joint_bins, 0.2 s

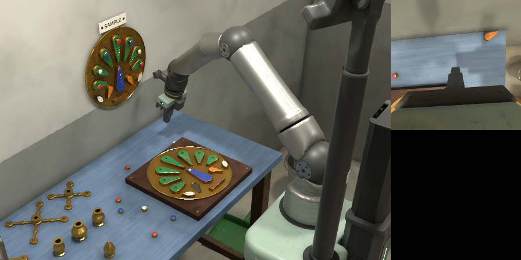R joints 12 48 -6 83 15 35 -26, 682 -164 83, 27 0 -96, -1 -100 0, 0. Torso joints 485. Camera -382 1093 1124, 50 -67 -55, -80 -60 0

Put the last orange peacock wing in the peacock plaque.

147 144 138 100 133 123 112 0 128
